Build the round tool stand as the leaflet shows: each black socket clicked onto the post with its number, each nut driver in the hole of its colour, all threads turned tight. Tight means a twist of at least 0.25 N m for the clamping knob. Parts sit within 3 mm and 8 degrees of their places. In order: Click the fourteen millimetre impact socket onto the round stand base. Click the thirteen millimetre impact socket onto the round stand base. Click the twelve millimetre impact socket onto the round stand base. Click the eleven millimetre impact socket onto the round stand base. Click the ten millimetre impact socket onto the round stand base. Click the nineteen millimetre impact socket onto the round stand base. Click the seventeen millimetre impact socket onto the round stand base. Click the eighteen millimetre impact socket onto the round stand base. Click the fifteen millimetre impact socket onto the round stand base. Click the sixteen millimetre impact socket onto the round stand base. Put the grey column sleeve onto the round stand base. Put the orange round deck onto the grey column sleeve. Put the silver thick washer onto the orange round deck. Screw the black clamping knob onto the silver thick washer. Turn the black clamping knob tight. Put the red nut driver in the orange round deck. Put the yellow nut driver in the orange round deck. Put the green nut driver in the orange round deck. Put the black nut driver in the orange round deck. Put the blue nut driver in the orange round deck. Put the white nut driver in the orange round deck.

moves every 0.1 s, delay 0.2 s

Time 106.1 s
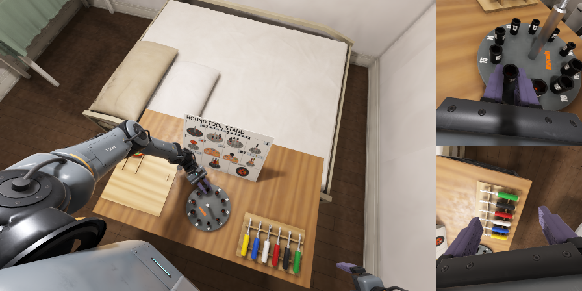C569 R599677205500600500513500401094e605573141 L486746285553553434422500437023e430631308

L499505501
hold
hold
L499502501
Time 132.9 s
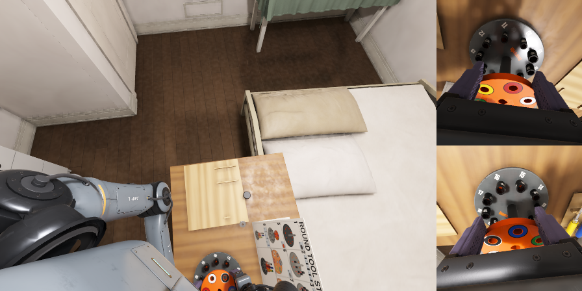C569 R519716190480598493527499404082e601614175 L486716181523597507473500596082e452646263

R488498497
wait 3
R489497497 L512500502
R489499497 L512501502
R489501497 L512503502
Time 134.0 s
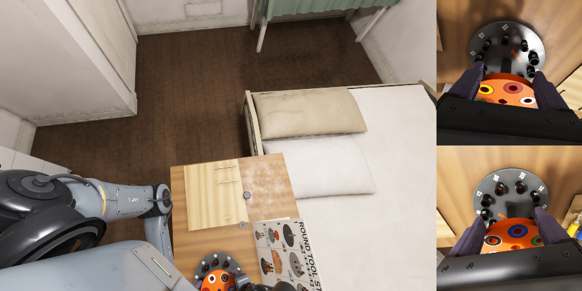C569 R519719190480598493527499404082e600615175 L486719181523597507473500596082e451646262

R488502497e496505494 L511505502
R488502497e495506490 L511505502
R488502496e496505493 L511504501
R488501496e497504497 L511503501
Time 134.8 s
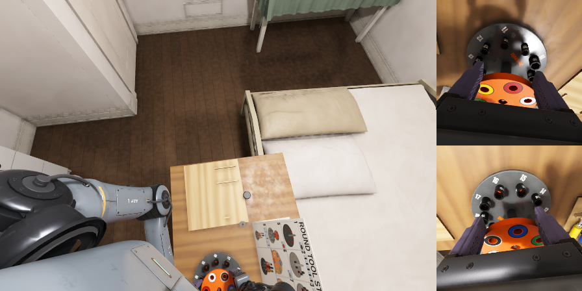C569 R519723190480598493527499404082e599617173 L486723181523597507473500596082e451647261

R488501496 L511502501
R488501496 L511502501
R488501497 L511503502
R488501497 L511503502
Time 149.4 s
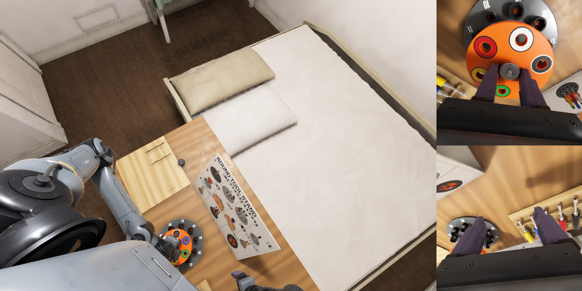C569 R519713191476597493527500404080e601612169 L456724222508600496540501592037e405634293

L500480503
L500477509500499500500
L499481521501497500500
L498489535501495501500
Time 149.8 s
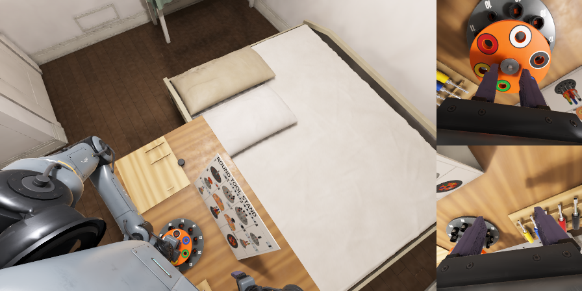C569 R519713191476597493527500404080e601612169 L456718223508600496540501592037e403631296

L497496545500494501517e461476500
L496500549500494501500
L497501552501494501500
L496502555500493502500
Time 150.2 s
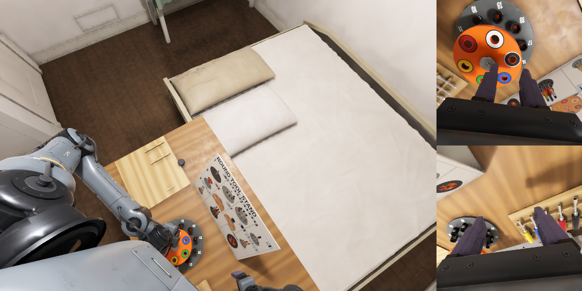C569 R519713191476597493527500404080e601612169 L455714239507600497533500594037e389622297

L495505560500492502500
L496507564501492502500
L496508564501492502500e502484517
L496510564500492502500
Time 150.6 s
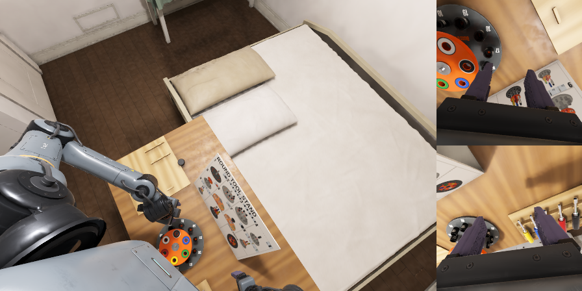C569 R519713191476597494527500404080e602612169 L453715264505600499522500598054e384614301

L496513564500492502500
L496515562500492502500
L496518561500492502500
L496522560500493501500
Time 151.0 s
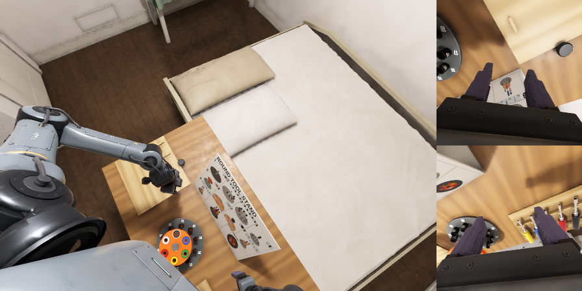C569 R519713191476597494527500404080e602612169 L451720292502600499510501599054e386609307

L497527552501494501500
L498530540501495501500
L499528526500496501500
L499523514
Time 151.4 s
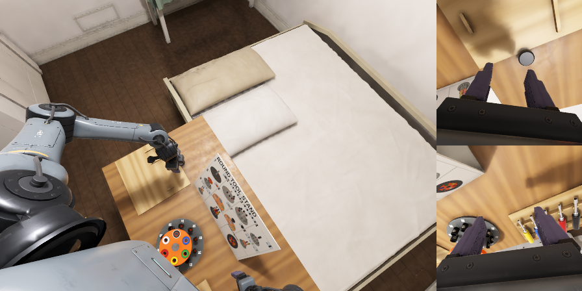C569 R519713191476597494527500404080e602612169 L450730317500600500500500600054e393613308

L500515506
L500507501
hold
hold
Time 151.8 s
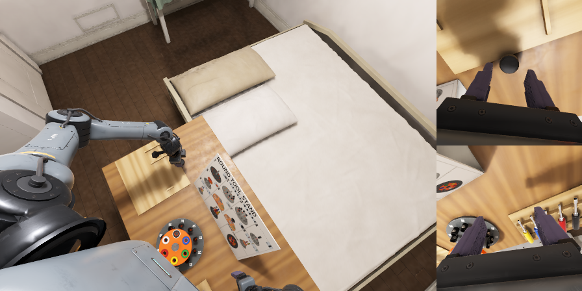C569 R519713191476597493527500404080e601612169 L450739322500600499497501600054e397618307

hold
hold
L500509500501499500500
L500518500
L501522498
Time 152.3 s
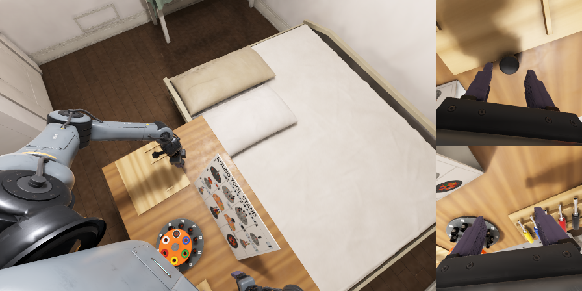C569 R519713191476597494527500404080e602612169 L449741323500600500496500600054e398618307

L501520500
L500514500
L500508500500500500460
L500503500500500500460
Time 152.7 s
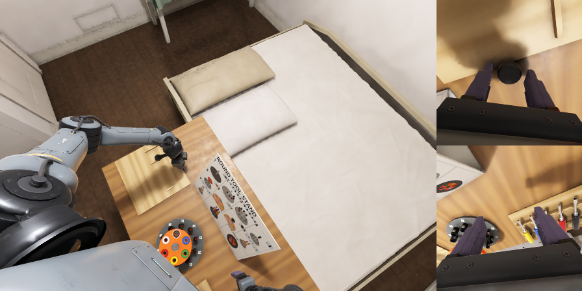C569 R519713191476597493527500404080e602612169 L450749322500600500496500600054e402623305

L500500500500500500460
hold
hold
L499500500500500500460
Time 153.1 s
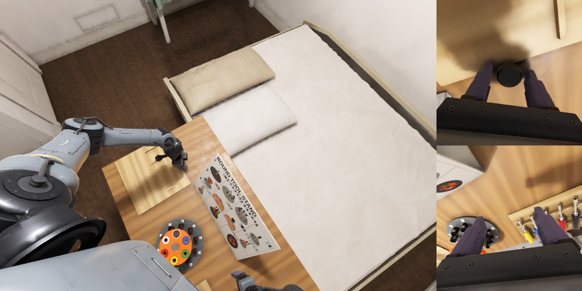C569 R519713191476597493527500404080e602612169 L450750322500600500496500600043e403623305

L499500500500500500490
L500500500500500500490
L500499500500500500490
L500492500
L500484500
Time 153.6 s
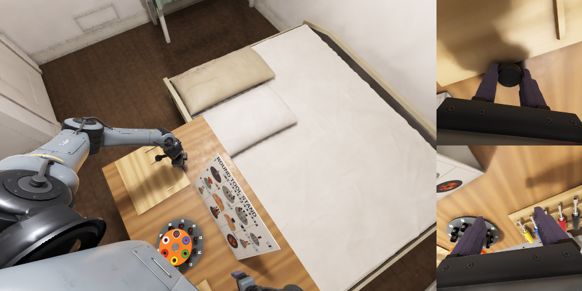C569 R519713191476597493527500404080e602612169 L450750322500600500496500600037e402623305

L501476499e488485507
L504470495e486482508
L509465485
L514463474500500500500
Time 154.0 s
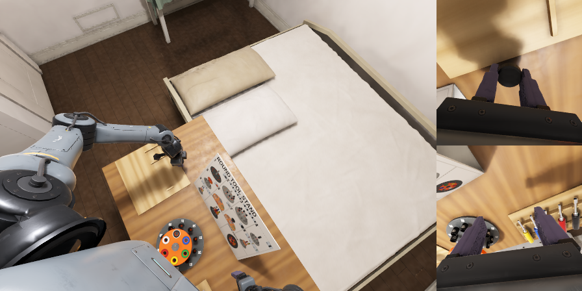C569 R519713191476597494527500404080e602612169 L450740321500600500496500600037e397618307

L518466462
L520470454
L520474448500499500500
L517478445499498500500
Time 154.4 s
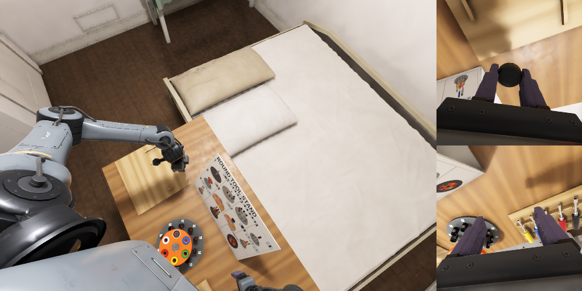C569 R519713191476597493527500404080e602612169 L458724306500600501496499600037e393614308

L514482442499497500500
L511485441500496500500
L507487440500495500500e510519487
L503489440500495500500e511520484
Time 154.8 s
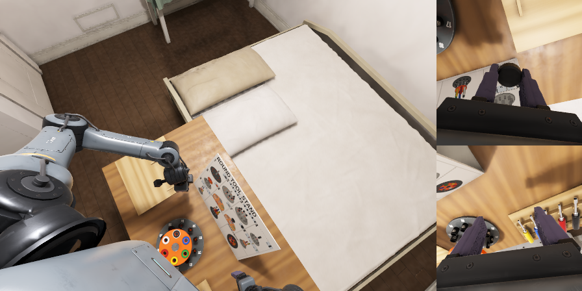C569 R519713191476597493527500404080e602612169 L464716281500600501492499600037e395620303

L499491440500495500500
L496493439500494500500
L492495439500493500500
L489496441499494500500e503515477
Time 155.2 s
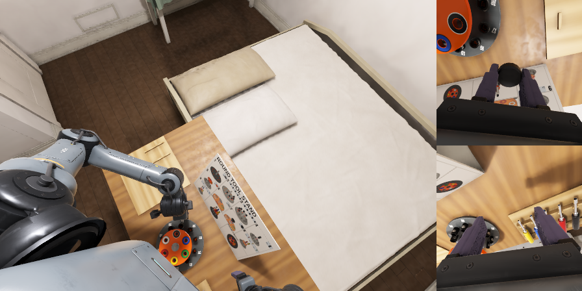C569 R519713191476597493527500404080e601612169 L464712254501600501483499599037e398630294

L487498445499494500500e508509492
L486500452500494500500e517505505
L486503462500495500500e525503512
L487506473499497500500e528503513
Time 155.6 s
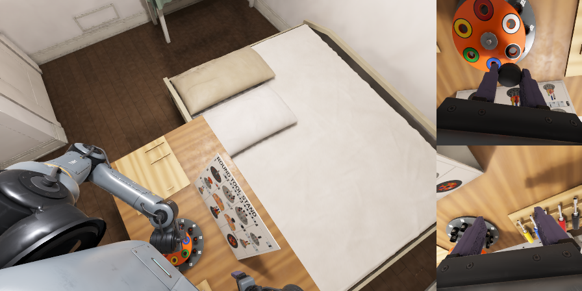C569 R516711194476597494525500403080e599611171 L457709235500600501475499597037e401633295

L492510485499498500500e524502511
L497512495e518500508
L499508500e510499504
hold
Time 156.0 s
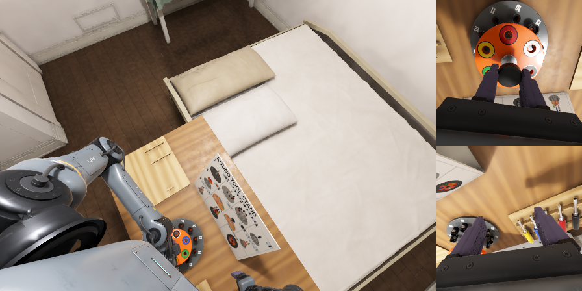C569 R519713191476597493527500404080e601612169 L455715222500600500470500595037e413635295

L499500500
hold
hold
hold
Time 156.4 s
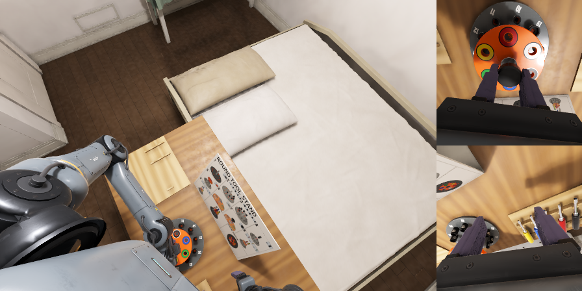C569 R519713191476597493527500404080e601612169 L455715223500600500470500595037e414635296

L500501500500500501500
L501502500
L501504500
L501505500
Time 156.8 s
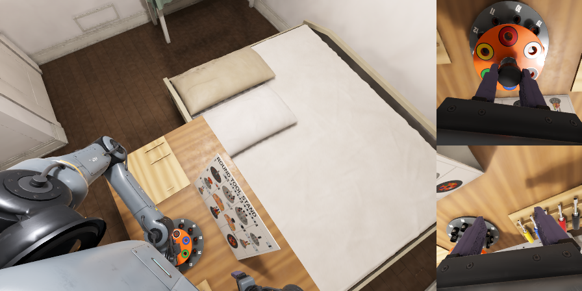C569 R519713191476597493527500404080e601612169 L455716222499600500470500595037e413636294

L501505500
L500505499
L500505500
L500504500
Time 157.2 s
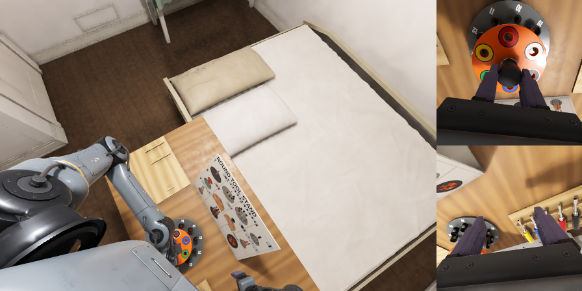C569 R519713191476597493527500404080e601612169 L455718222499600500470500595037e415636295

L500503500
hold
L500500500
hold
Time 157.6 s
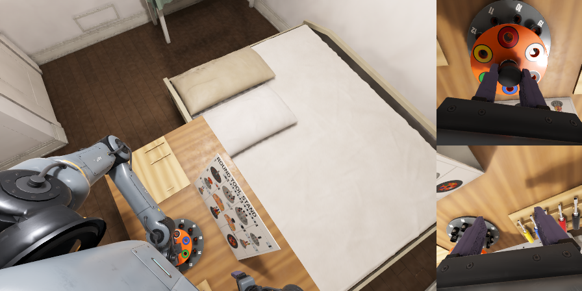C569 R519713191476597493527500404080e601612169 L455719223499600500470500595037e416636295

hold
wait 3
L500500499500525500500
L500501499500549500500
L500501499500557500500e542501507
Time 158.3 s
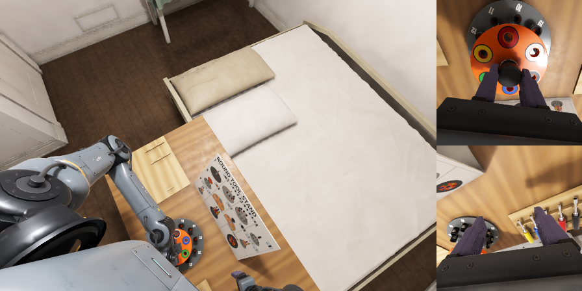C569 R519713191476597493527500404080e601612169 L455719223499600500485500599037e418636296

L500501499500558500500
L500501499500559500500e554495506
L500501499500559500500
L499501500500558500500e545492501
